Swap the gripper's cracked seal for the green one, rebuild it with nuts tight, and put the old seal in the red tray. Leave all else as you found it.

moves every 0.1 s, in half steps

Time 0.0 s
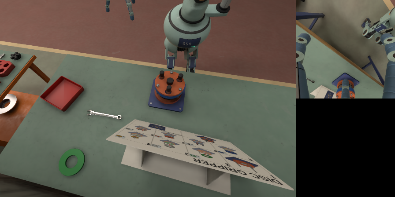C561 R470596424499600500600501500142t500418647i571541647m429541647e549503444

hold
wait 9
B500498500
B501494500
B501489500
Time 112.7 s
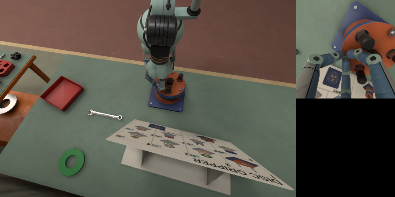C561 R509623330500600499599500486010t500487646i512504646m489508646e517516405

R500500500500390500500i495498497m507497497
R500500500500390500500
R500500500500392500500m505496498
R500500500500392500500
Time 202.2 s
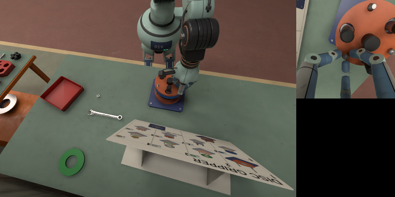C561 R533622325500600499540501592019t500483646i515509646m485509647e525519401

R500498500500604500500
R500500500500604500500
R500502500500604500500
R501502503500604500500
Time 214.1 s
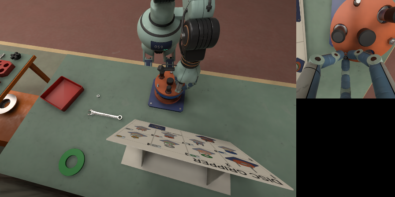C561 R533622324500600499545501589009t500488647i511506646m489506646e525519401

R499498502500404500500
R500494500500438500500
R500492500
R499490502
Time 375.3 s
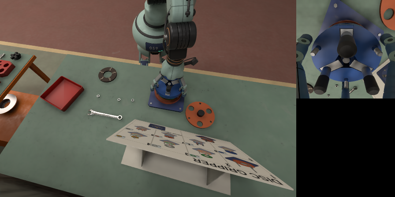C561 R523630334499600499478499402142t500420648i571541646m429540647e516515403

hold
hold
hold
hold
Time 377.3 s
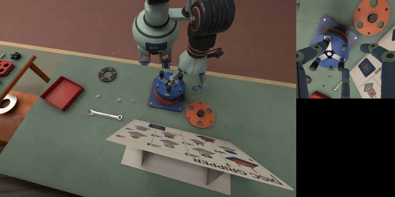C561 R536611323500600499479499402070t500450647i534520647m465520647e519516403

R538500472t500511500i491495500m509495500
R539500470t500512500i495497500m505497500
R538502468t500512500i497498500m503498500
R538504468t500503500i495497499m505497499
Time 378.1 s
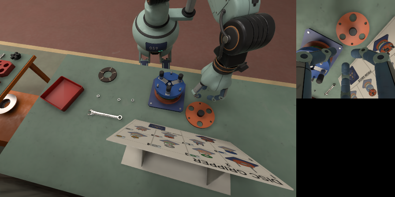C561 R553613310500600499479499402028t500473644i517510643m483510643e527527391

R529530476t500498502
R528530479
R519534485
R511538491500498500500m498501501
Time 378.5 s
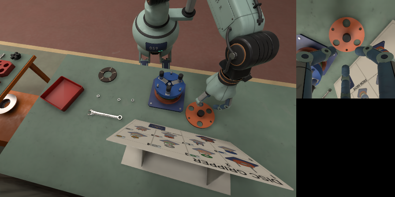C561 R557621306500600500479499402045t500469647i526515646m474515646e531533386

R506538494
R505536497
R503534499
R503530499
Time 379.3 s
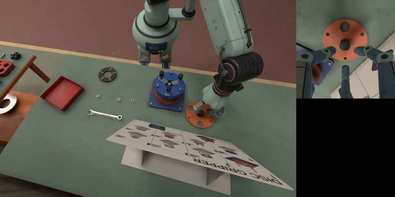C561 R558634305500600499480499402046t500469647i526516646m473516647e532539382

hold
R500504500
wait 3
R500504500
R500520500
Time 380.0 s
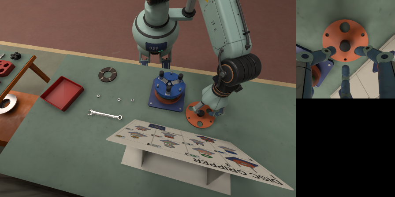C561 R558635306500600499480499402046t500469647i526516646m473516647e533539382

R501538503500498500500
R501548503
R501544503
R501536503
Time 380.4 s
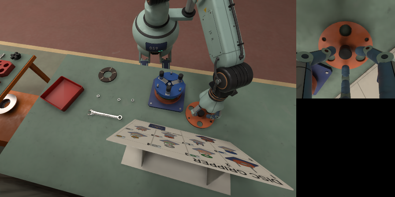C561 R559644306500600500481499402046t500469647i526516646m473515647e533543380

R500526500
R500514500
hold
hold
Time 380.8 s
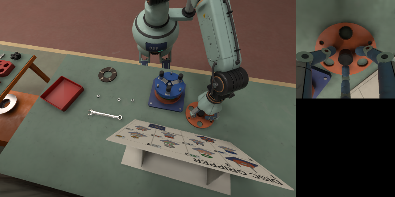C561 R559648306500600499481499402046t500469647i526516646m473515647e534544379

Rt500505500i497498500m505497500
hold
Rt500505500i497498500m505497500
Rt500505500i497498500m505497500
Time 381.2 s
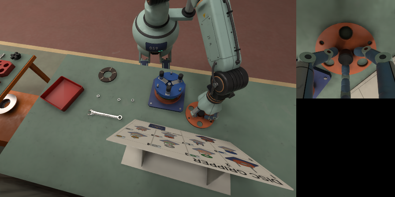C561 R559648306500600499481499402036t500474647i523514646m478513647e534544379

Rt500505500i497498500m505497500
Rt500505500i497498500m505497500
Rt500505500i497498500m505497500
Rt500500499i497498501m501500500
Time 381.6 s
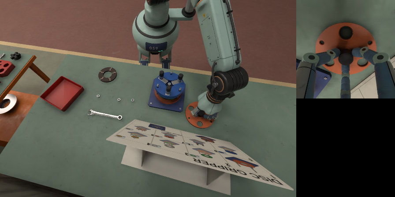C561 R559648306500600499481499402028t500479647i520512647m482511648e534544379

Rt500499499i497498500
Ri499499500m500500499
Rt500512496i489493494m514491493
Rt500520492i479488488m524486486
Rt500518492m522487487
Rt500519491i478487486m524486485
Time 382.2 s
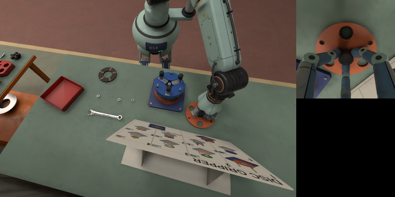C561 R559648306500600499481499402024t500481646i518511646m484510646e534544379

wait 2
R500488500
R500472500
R501454498t500520490i476486485m525485484
R501438498
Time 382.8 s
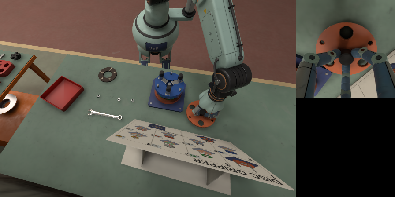C561 R559643306500600499481499402024t500481646i518511646m484510646e533542380

R500420500t500522489i474485483m528483481
R500406500t500524487i471483480m531482478
R500394500t500525485i470482478m532481476
R494388504500502500500
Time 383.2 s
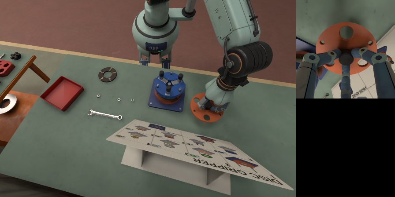C561 R559623306500600499481499402023t500481646i518511646m484510646e532535385

R472400521
R445420541
R422454561
R408484569500502500500
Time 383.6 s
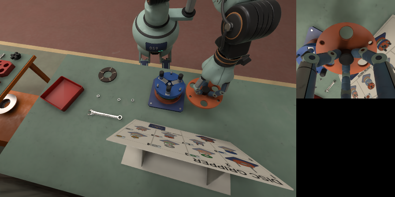C561 R548606314500600499480499402023t500481646i518511646m484510646e525522396

R407498569
R414498565502502501500
R425498558
R438500549
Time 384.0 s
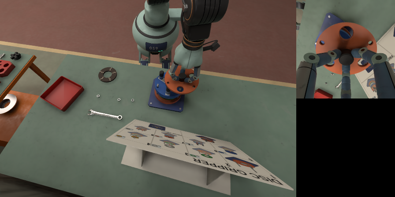C561 R530606328500600499479499402023t500481645i518511646m484510646e517512409

R455508534
R470514522
R486512510
hold
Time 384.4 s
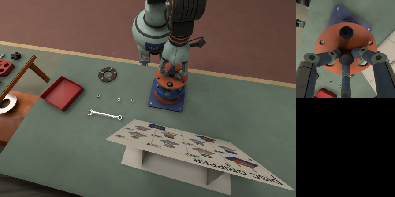C561 R523609334500600499479499402023t500481645i518511646m484510646e515509413

hold
hold
R500504500
R499512502499500502500
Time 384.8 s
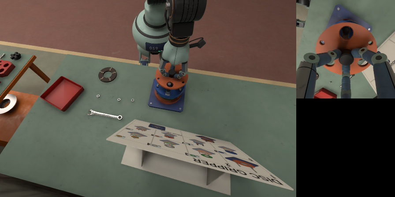C561 R523609334500600499479499402023t500481645i518511646m484510646e515510413

R499516502
R499514502
R500514500
R500514500
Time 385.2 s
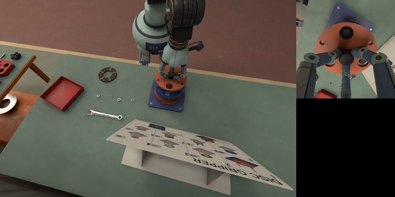C561 R522613334499600499479499402023t500481645i518511646m484510646e515510411

R500516500
R499516502
R499516502
R500514500
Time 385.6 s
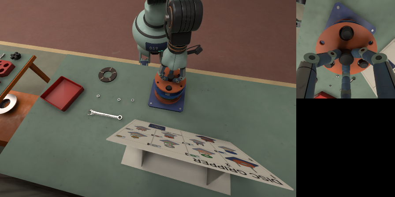C561 R522617334499600499479499402023t500481645i518511646m484510646e515511410

R500514500
R500512500
R500506500
R500502500
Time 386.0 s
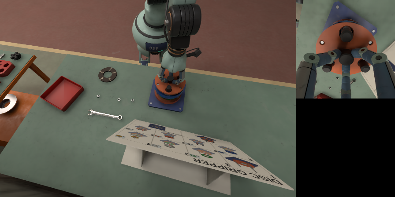C561 R522619334499600499479499402023t500481645i518511646m484510646e515512409

hold
hold
R500506500
R499514502t501525486i469483479
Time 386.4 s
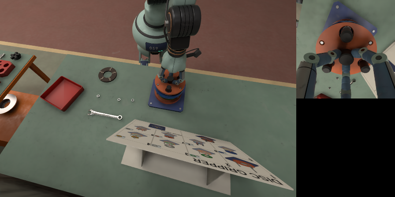C561 R522620334499600499479499402023t500481645i518511646m484510646e515512408

R500516500
R500514500t501519490i476486485m525485484
Rt500507497i491495496m509495496
Rt500499500i501500500m499500500
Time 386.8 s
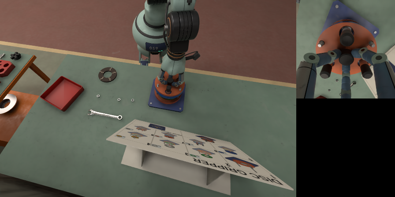C561 R522623334499600499479499402023t500481646i518511646m484511646e515513407

Rt500497500i503501500m497501500
Rt500495500i504502500m496502500
Rt500489500i508504500m490505499
Ri508504500
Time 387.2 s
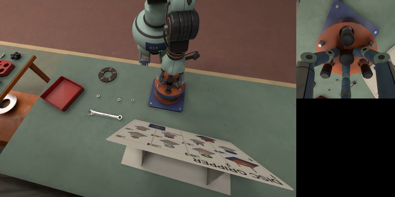C561 R522623334499600499479499402035t500475646i523514646m479513647e515513407

Rt500494500i504502500m494503500
hold
Rt500500501m500499501
Rm500499500
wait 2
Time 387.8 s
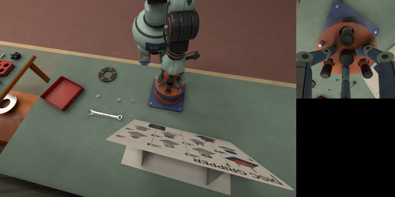C561 R522623334499600499479499402046t500469647i527516646m473515646e515513407

R500490500
R500476500501500498500
R500466500
R500460500
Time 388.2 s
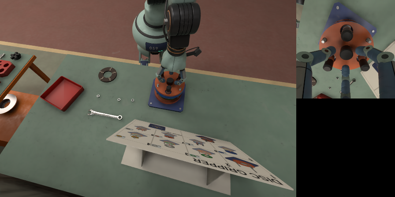C561 R522618334500600499479499402046t500469647i527516646m473515646e515512409

R500456500
R501456498
R500474500
R500492500
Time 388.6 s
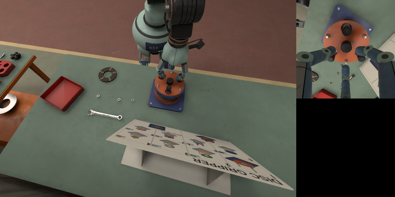C561 R522610334500600499479499402046t500469647i527516646m473515646e515510412

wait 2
Ri500500501
Rt500493502i506503502m493504502
Rt500478504i520512504m479512504
Rt500462502i535520502m466520502
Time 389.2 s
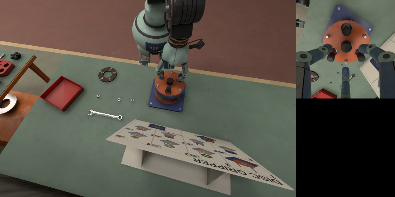C561 R522610334500600499479499402074t500455650i538522650m461522650e515510412

Rt500458497i537521498m464521498
Rt500471496i526515496m474515496
hold
Rt500495498
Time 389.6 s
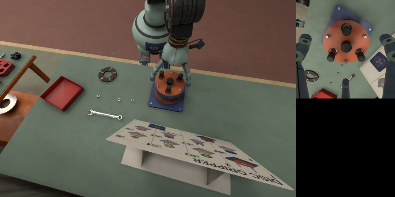C561 R522610334500600499479499402142t500419647i570540647m430540647e515510412

Rt500498499
Rt500499500
R498500499t500506501i495497500m505497500
R487500500500502500500t500514501i490494500m510494500
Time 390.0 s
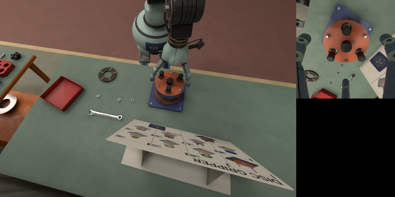C561 R522610334500600499479499402140t500422647i567539647m433539647e515510412

R477500499500504500500t500512500m510494500
R467500498500504500500t500509499i491495499m509495499
R463500499500504500500t500505499i491495499m509495499
R458500499500506500500t500505500i491495500m510494500
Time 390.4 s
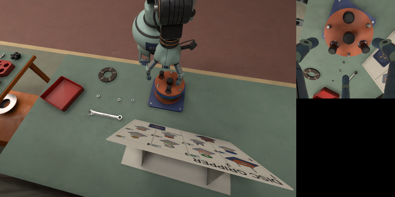C561 R515610334500600499476499403113t500434647i555532646m445532646e513510412

R454500500500506500500t500505500i490494500m511494500
R448500498500506500500t500507500i489494500m511494500
R444500499500508500500t500508500i490494500m510494500
R440500497500508500500t500508500i490494499m510494498
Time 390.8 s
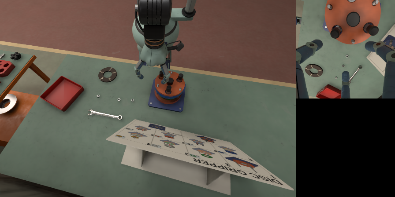C561 R505610334500600499471499404091t500441647i544526647m456525646e510510412

R437500499499508502500t500508500i490494495m510494494
R435500498499508502500t500508500i490494491m510494490
R435500498500508500500t500509500i488493487m511493488
R435502498500508500500t500511495i490494491m510494492
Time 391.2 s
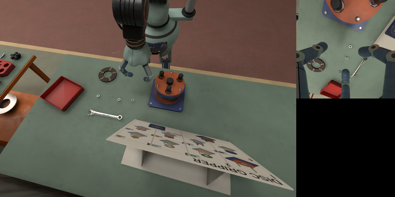C561 R489610333501600499465499406060t500453647i529517636m471516635e506511411

R434500498499508502500t500512492i490494495m510495496
R434500498499510502500t500512489i491495499m509495499
R435500498500510500500t500513490i495497499m505497499
R435500498500508500500t500510493i495497499m504498499
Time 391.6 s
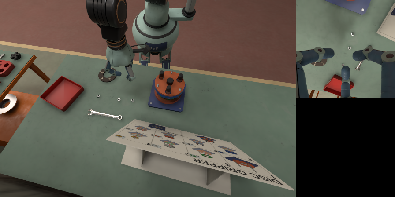C561 R476610333500600499459499409037t500467636i520512633m480512633e501512409

R435500498502508501500t500507497m502499500
R435500498501508503500t500505499i498499500
R435502498499508502500t500504500
R435500498500508500500t500505500
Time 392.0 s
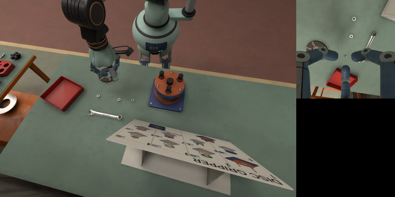C561 R460610333500600499453500412028t500476632i518510633m482511633e496515406

R434500498500508500500t500504499i498499498m503498498
R434502498499508502500t500503500i499500500m500499500
R435508498499510502500i500500501
R440516497500510500500i501500501m499501501
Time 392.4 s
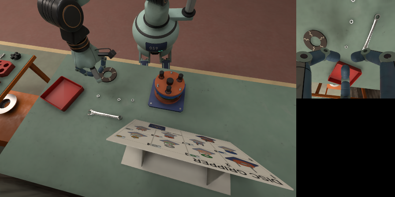C561 R446612333500600499447500415024t500480632i517510633m483509633e489519403

R442526498500508500500
R450538499499508502500
R458546499499508502500
R473554500500508500500
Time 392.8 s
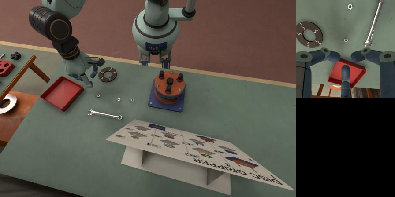C561 R436620332500600500442500419025t500480632i518510633m483510633e482524399

R484560499500508500500
R492560499499506502500
R497558501
R499554502
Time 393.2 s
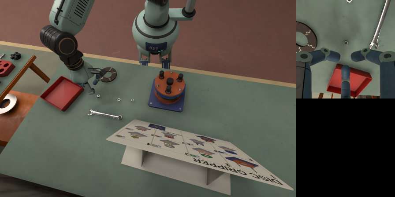C561 R434633332500600500439500421025t500480632i518510633m483510633e479529395

R500548500
R500542500
R500540500
R500534500
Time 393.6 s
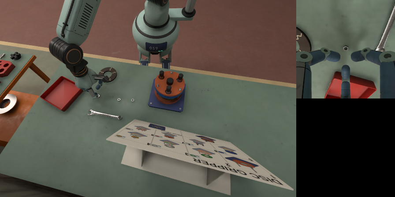C561 R434642332500600500439500421025t500480632i518510633m483510633e477533393

R500526500
R500516500
hold
hold
hold
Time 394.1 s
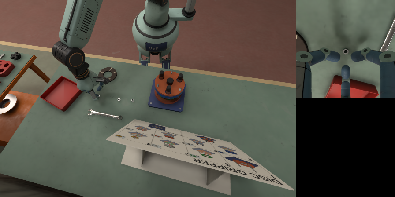C561 R434645332500600499439499421025t500480632i518510633m483510633e476535392

R500512500500532500500
R501526498500562500500
R503532499500570500500
R501530498500560500500
